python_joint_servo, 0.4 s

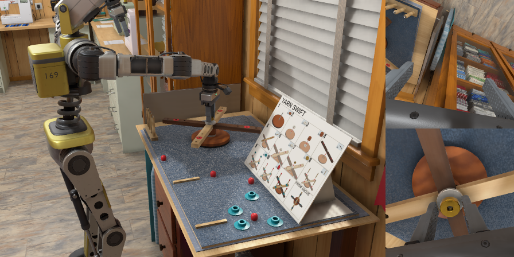R joints 85 14 -105 58 -86 73 91, 553 -101 115, 0 0 -100, -73 -69 0, 38. L joints 144 81 -103 122 -71 108 -136, 324 340 437, 26 0 -97, 0 100 0, 110. Torso joints 475. Base. Camera -227 -1614 778, 38 84 -39, 90 -43 -2
right.servo_j([1.476, 0.253, -1.839, 1.018, -1.493, 1.276, 1.580])
right.gripper.move(0.038)
left.servo_j([2.518, 1.409, -1.799, 2.125, -1.231, 1.892, -2.381])
left.gripper.move(0.110)
torso.move(0.475)
base.move(0.000, 0.000, 0.000)

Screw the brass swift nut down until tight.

right.servo_j([1.466, 0.257, -1.814, 1.016, -1.512, 1.287, 0.726])
